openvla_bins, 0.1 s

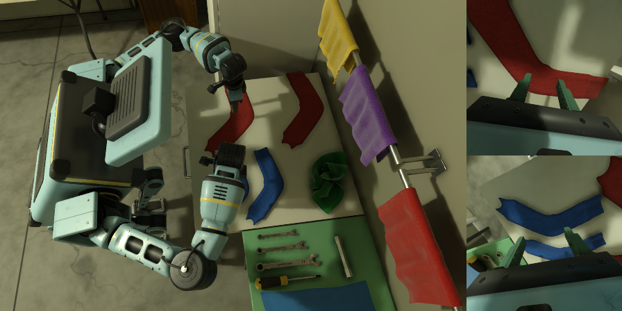R -3 93 1046, 1 44 90, 0 -90 44, 77. L 1 -204 1238, 1 45 89, -19 -88 44, 50. Base. Camera 1212, -1 -45 -90

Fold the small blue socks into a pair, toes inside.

133 134 128 127 132 136 117 135 137 122 129 128 127 117 128 128 128
